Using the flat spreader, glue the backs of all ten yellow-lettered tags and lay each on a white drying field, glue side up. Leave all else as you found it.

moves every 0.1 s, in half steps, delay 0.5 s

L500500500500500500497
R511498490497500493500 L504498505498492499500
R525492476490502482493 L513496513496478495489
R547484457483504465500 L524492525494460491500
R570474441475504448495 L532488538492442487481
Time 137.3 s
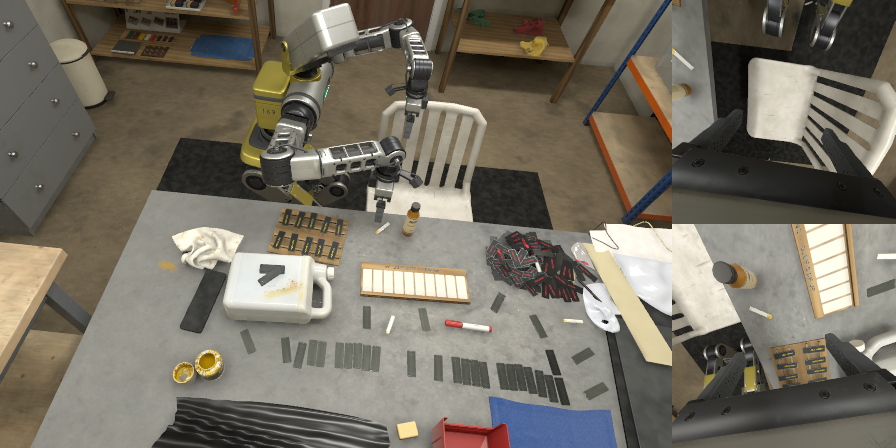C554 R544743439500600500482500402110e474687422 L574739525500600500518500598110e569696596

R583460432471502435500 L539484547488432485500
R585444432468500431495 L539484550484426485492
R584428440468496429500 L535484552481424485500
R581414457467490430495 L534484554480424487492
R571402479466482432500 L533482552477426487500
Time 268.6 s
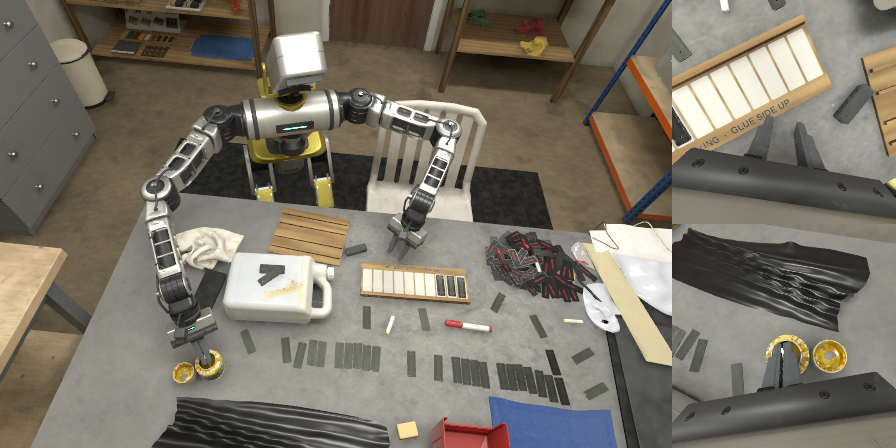C554 R430773331527580447411500454001e391725428 L557782421476595478432499573031e599725499

R500496500
hold
hold
hold
hold
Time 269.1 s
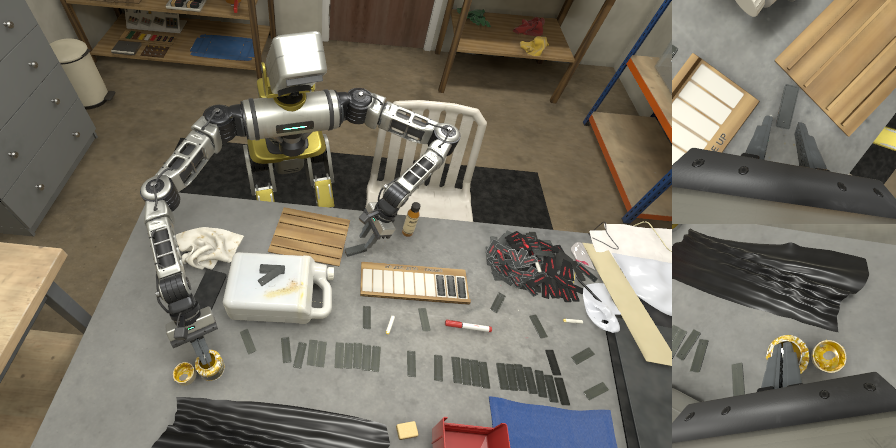C554 R430772331527580447411500454001e391725428 L535780431468594489467500594033e598727494

hold
R500498500
hold
R500496500
hold
R500498500
R500494500
R500476500
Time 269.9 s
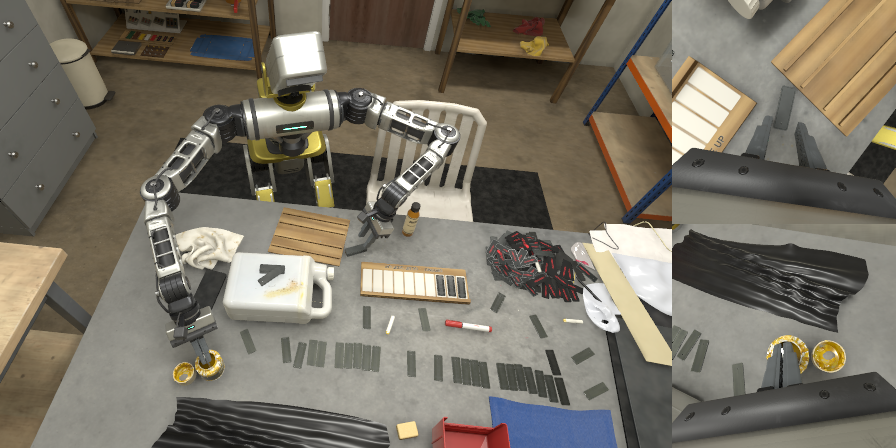C554 R430772331527580447411500454001e391725428 L535780431468594489467500594033e597727494

R501454502
R508432509501500498500e491466502
R517416520501500496500e486458506
R535416537502502492500 L500500500
R554428556503504488500
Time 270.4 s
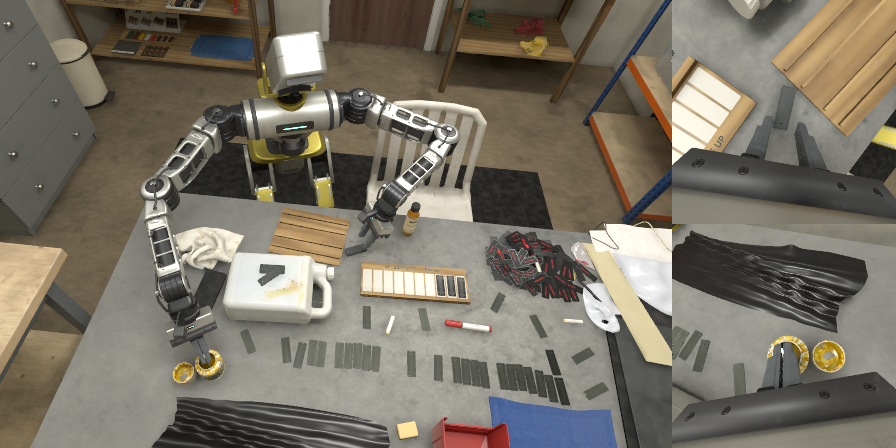C554 R430771331527580447411500454001e391724428 L535780431468594489467500594033e597727494

R570444573506504485500
R583454587507504483500
R589474595507504483500e479486515
R592490598507502483500e484488512
R592500598507502483500
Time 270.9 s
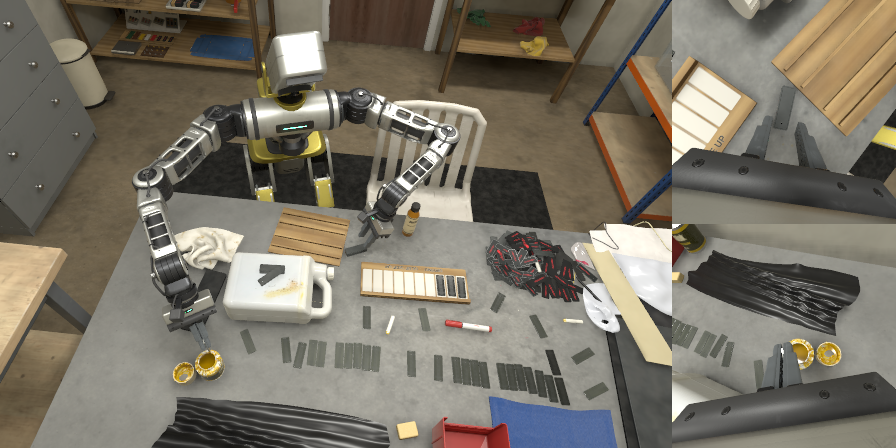C554 R432754334529580447411502454001e387716430 L535780431468594489467500594033e597726494

R594502599507504483500
R596502599507504483500
R594500599505502483500
R592500598505502483500e530494484
R592500598507504483500 Le500496500
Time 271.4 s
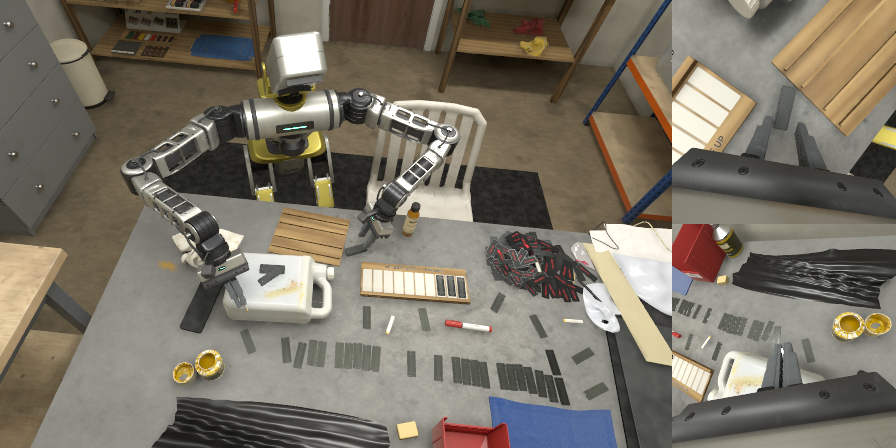C554 R456742359539577450411518459001e381712434 L535780431468594489467500594033e597727494

R589502595507504483500
R582508589507504483500
R575528578506504485500
R567550570505504485500
R554576558505502485500
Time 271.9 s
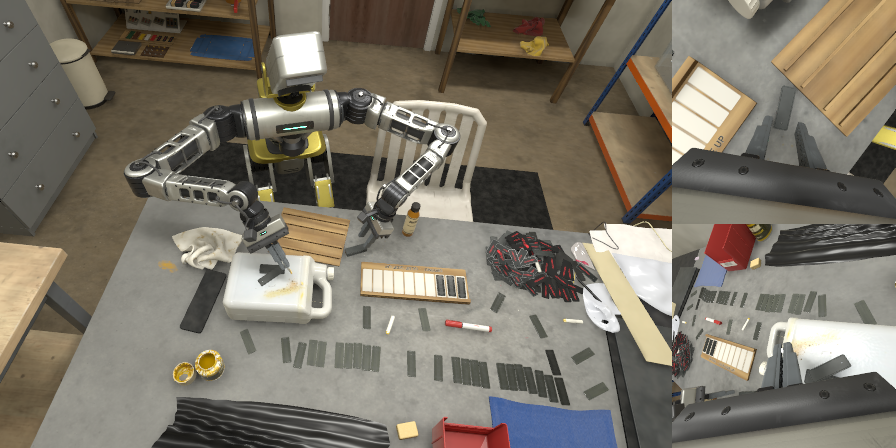C554 R478742384548573452413532463001e385711431 L535780431468594489467500594033e597727494

R545594547505502483500e534570491
R539602543507504483500
R537598542506504485500
R528578531503502488500
R519554520500500492500
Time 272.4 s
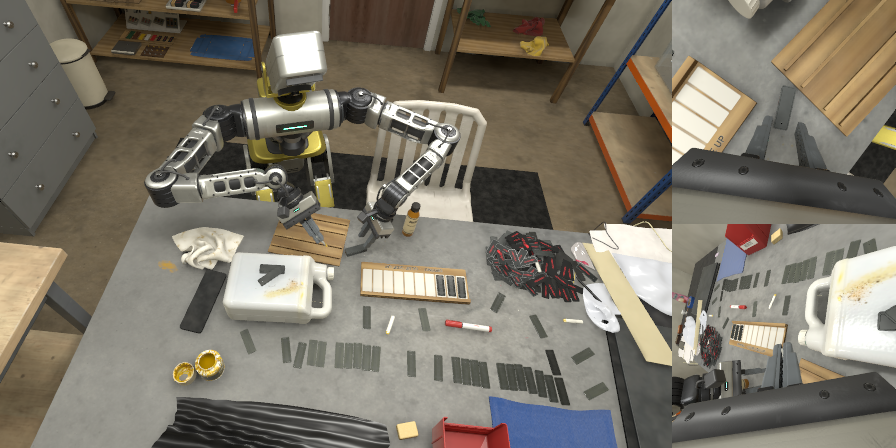C554 R502748410557568453418548469001e399715425 L535780431468594489467500594033e597726494

R510526509e510518503
Re504500499
R500498500
hold
R500500500 L500504500
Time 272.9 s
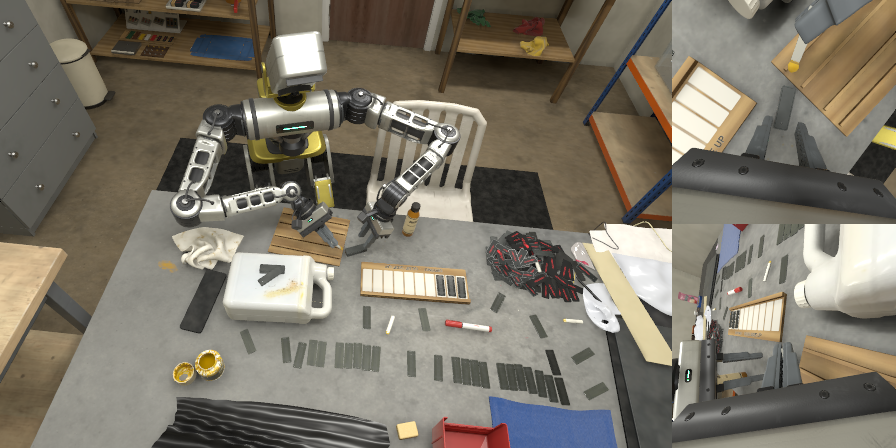C554 R513773421565562455424560474001e408736425 L535780431468594489467500594033e597726494

R508500502502500501500 L500516500499502502500
R517502505 L499528498
R529502509502500501500 L501530498
R538502513502500501500 L500526500
R544504515502500501500 L500518500
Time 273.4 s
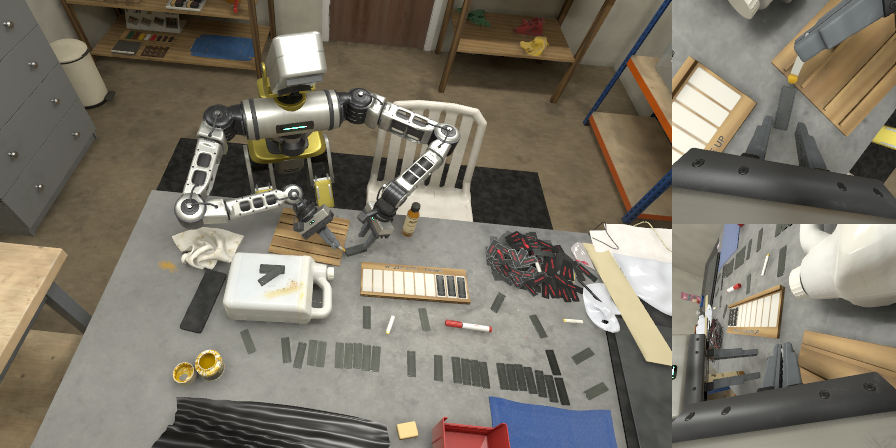C554 R514776422566560455426561474001e409739425 L535780431468594489467500594033e597726494

R542506514e546504499 L500510500
R532508512e538498499
R525508507e529504502 L500502500500500500467
R523508507
R521506508
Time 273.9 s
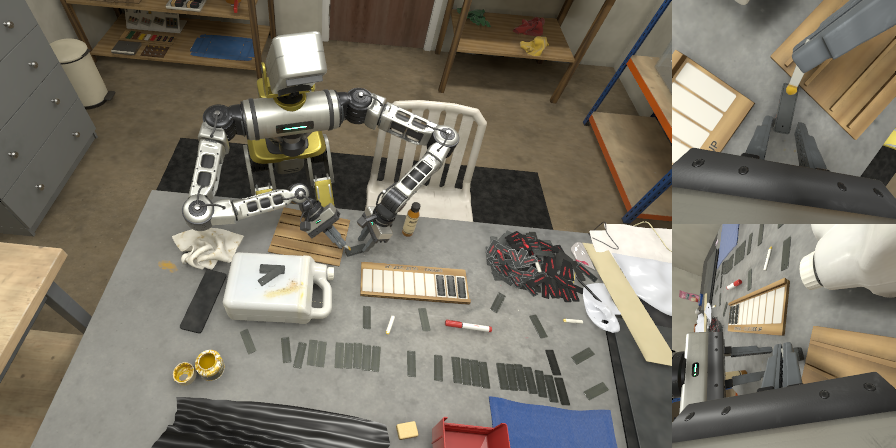C554 R519776424565561456425561475001e416740425 L535786431467594489468500595033e597729494

R519506508
R517506507
R502506501
R483508495
R469508491
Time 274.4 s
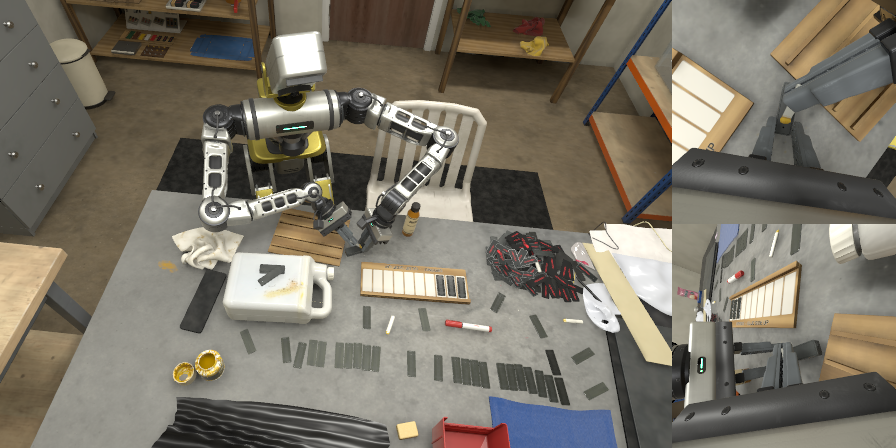C554 R529778427565562456425561475001e425741425 L535788431467594489468500595023e597729494

R464506487e466488494 L500500500
R462506487e466488496
R463506485 L500502500
R464506487
R464506487
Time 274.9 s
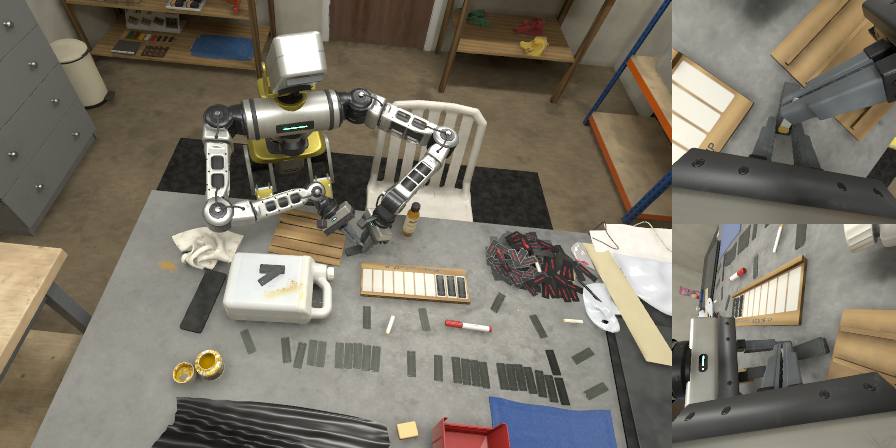C554 R531778428566561456426562475001e427743426 L535788431467594489468500595023e597729494

R464506487
R466506488
R472506490
R479506492
R497506497
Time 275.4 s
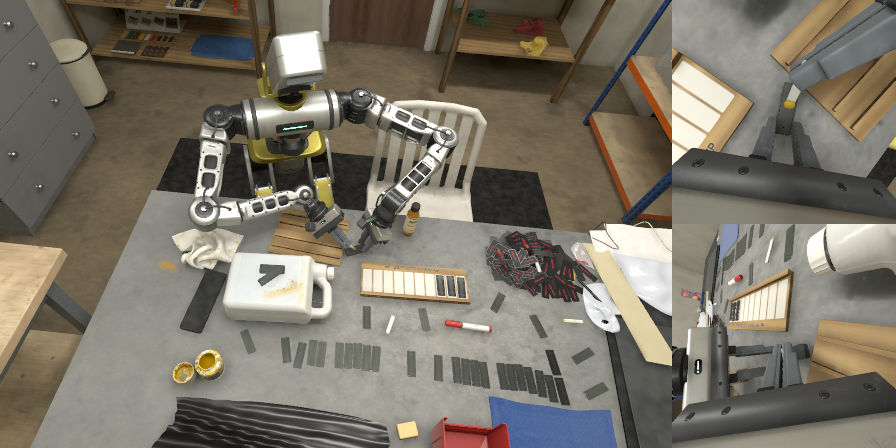C554 R522778425567561457427563475001e417741425 L535788431467594489468500595023e597729494

R512506501
R524506505e533496493
R531508509
R534508512
R534508512
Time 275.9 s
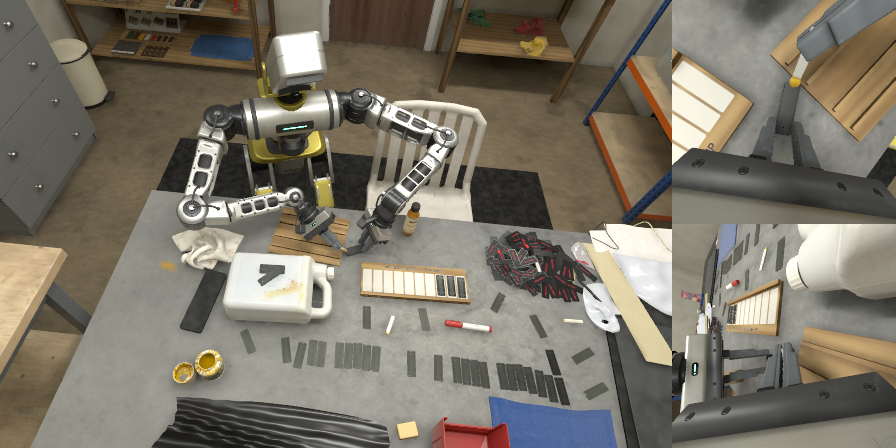C554 R516778423567560457427563474001e410741426 L535788431467594489468500595023e597729494

R536508513
R536508513
R536508513
R534508512e535500502
R528508510
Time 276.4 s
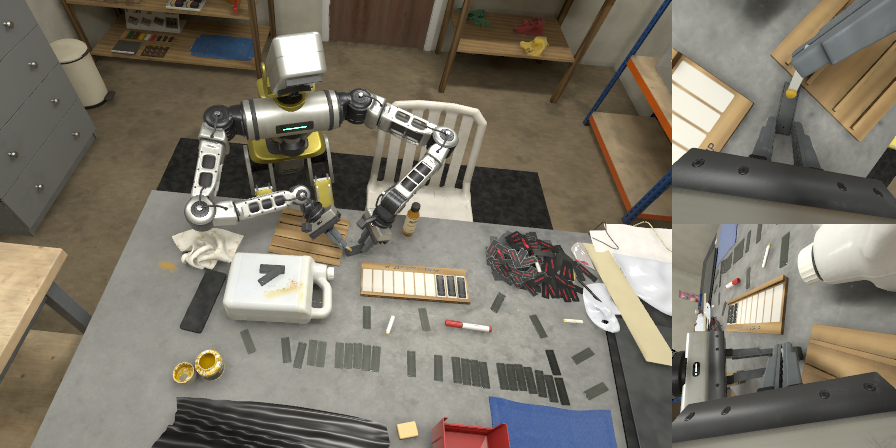C554 R521778424565561456425562475001e417741425 L535788431467594489468500595023e597730494

R522508509
R501508502
R483508495
R469508491
R464506487
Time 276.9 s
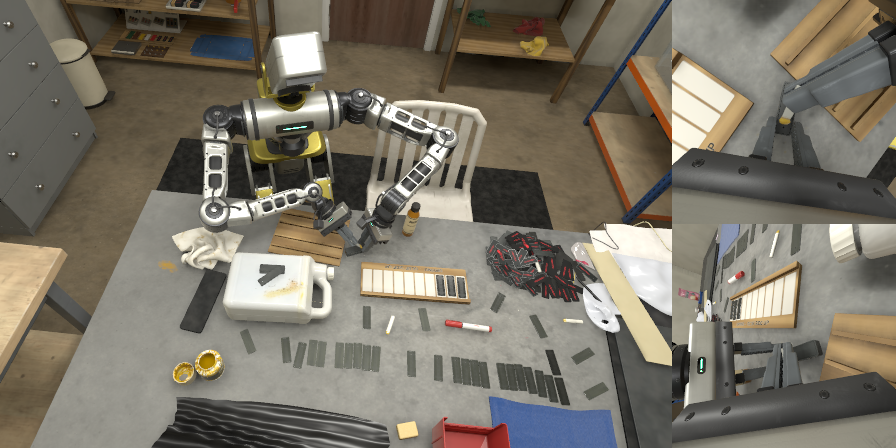C554 R529778427565561456425562475001e426742425 L535788431467594489468500595023e597730494

R464506487
R464506487e466490496
R464506487
R463506485
R465506485
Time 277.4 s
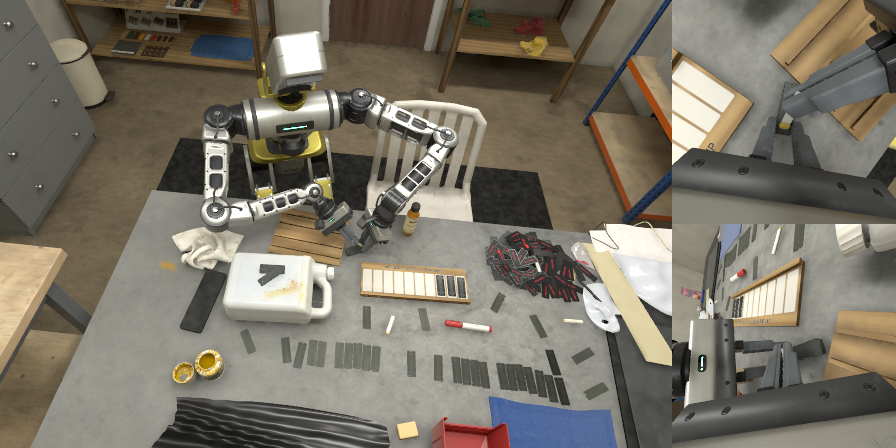C554 R529778428567561456426563475002e425742425 L535788431467594489468500595023e597730494

R466506488
R474506490
R481506492
R487506494
hold
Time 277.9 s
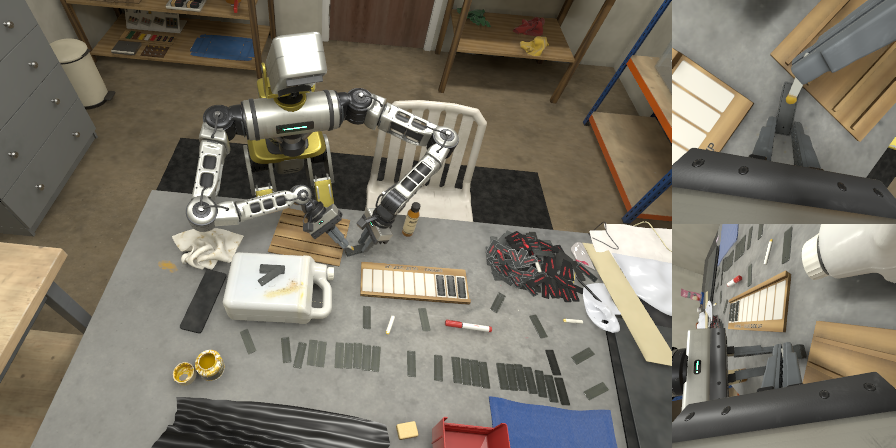C554 R521778425567561457427563475001e415741425 L535788431467594489468500595023e597730494

hold
hold
R504506499
R513506504
R523506507e531496495
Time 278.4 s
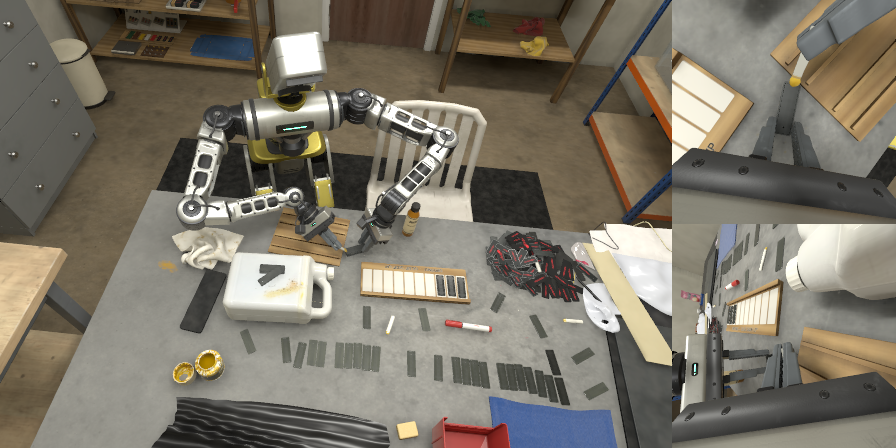C554 R515778423567561457427563475001e410741426 L535788431467594489468500595023e597730494

R531508509
R535508510
R534508512
R536508513
R536508513
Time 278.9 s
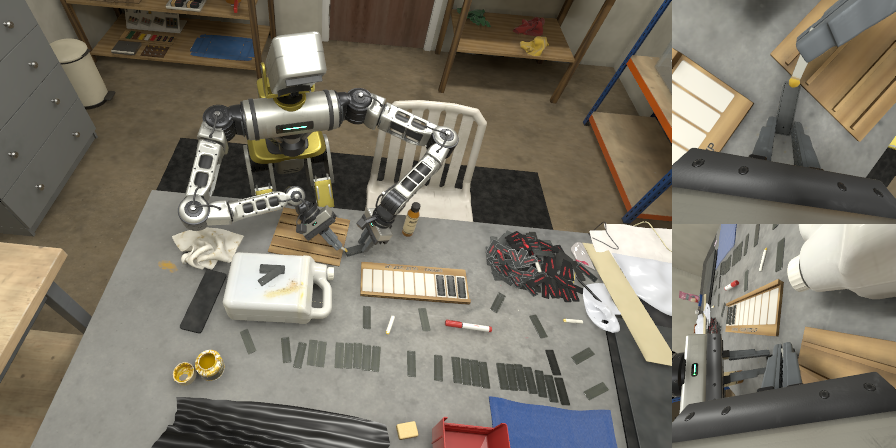C554 R517778423566561456426562475001e411741426 L535788431467594489468500595023e597730494

R536508513
R534508512e535500502
R530508511
R521508508
R501508502
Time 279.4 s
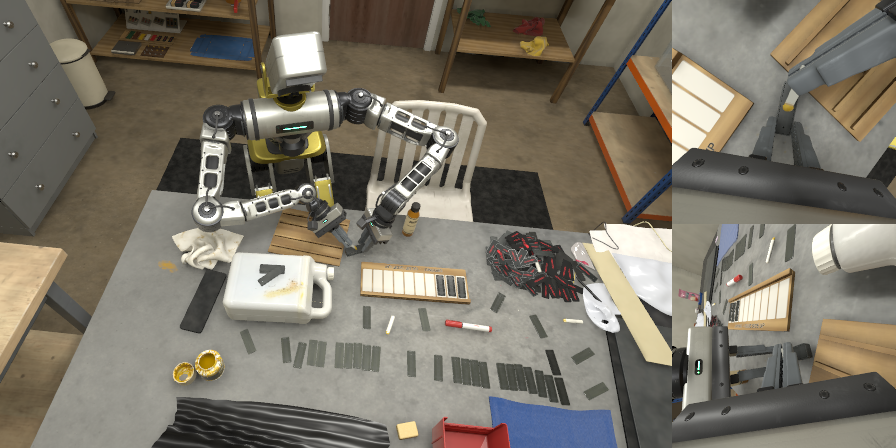C554 R525778426565561456425562475001e420741425 L535788431467594489468500595023e597730494

R485508495
R471508491
R464508487
R462506487
R463506485
